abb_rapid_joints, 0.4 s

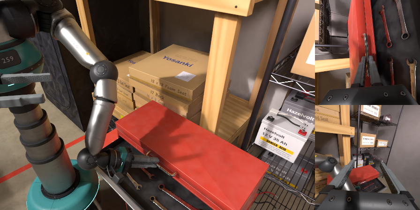R joints 15 14 -1 140 -114 71 -17, 384 -8 1144, 53 84 -7, 85 -53 2, 80. L joints 62 10 -120 62 -150 96 66, 476 224 765, 43 79 -43, 0 -48 -88, 10. Torso joints 258. Camera 828 -111 1376, -57 57 -59, 72 70 -1
T_ROB_R: MoveAbsJ [15.1,13.8,-0.8,139.9,-114.2,70.8,-17.1], vmax, fine, tool0;
T_ROB_R: g_MoveTo 80.0;
T_ROB_L: MoveAbsJ [61.8,10.4,-120.0,62.3,-150.5,96.0,66.2], vmax, fine, tool0;
T_ROB_L: g_MoveTo 9.8;
Set_torso [257.9];

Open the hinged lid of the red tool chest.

T_ROB_R: MoveAbsJ [14.8,13.9,-0.7,140.1,-114.1,70.7,-17.2], vmax, fine, tool0;
T_ROB_L: MoveAbsJ [72.6,19.1,-120.7,81.8,-145.1,99.5,68.7], vmax, fine, tool0;
T_ROB_L: g_MoveTo 0.0;
Set_torso [258.8];
